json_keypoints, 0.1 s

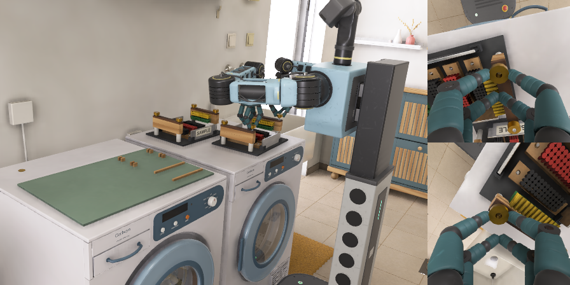R 405 -248 974, 0 0 -100, 78 63 -1, 21, tips 19 -18 131, 19 19 130, -19 6 127, -19 -6 127. L 397 20 973, -1 0 -100, 19 98 0, 20, tips 18 18 130, 19 -18 130, -19 -6 127, -19 6 127. Base. Camera -478 1460 1420, 56 -77 -30, -80 -60 6
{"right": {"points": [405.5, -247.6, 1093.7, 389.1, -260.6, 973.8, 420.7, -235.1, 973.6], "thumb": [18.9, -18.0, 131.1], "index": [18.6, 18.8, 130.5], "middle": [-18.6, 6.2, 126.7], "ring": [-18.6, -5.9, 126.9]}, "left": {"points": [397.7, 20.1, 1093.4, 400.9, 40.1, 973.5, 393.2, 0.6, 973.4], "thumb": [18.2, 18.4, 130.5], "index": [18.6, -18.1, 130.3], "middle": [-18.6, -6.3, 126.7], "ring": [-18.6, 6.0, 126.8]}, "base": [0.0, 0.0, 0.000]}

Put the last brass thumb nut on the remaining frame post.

{"right": {"points": [405.3, -247.8, 1087.0, 394.6, -256.2, 967.0, 414.7, -240.0, 966.9], "thumb": [18.4, -7.7, 127.8], "index": [17.6, 1.8, 124.4], "middle": [-18.6, 4.2, 125.7], "ring": [-18.6, -3.9, 125.9]}, "left": {"points": [397.1, 20.8, 1086.9, 398.9, 33.4, 967.0, 394.1, 8.6, 966.9], "thumb": [18.2, 8.3, 127.5], "index": [17.6, -3.1, 125.3], "middle": [-18.6, -4.3, 125.7], "ring": [-18.6, 4.0, 125.8]}}
